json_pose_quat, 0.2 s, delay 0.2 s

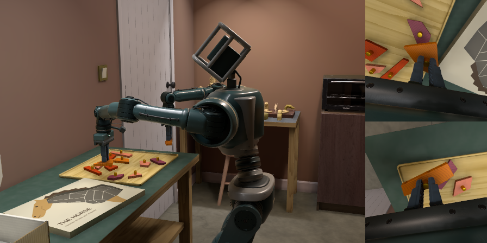R 420 -278 125, 0 -1 -100, -9 100 -1, 12. L 583 86 105, 1 0 -100, -9 100 0, 12. Base. Camera -338 1607 616, 33 -92 -20, -94 -34 -2
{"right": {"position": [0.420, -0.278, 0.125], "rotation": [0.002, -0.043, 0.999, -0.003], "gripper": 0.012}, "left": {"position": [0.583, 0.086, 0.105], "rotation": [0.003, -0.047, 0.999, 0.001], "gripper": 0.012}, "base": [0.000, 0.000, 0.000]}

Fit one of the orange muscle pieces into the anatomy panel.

{"right": {"position": [0.330, -0.268, 0.153], "rotation": [-0.006, -0.062, 0.998, -0.005], "gripper": 0.000}, "left": {"position": [0.596, 0.116, 0.110], "rotation": [0.003, -0.045, 0.999, 0.002], "gripper": 0.000}}
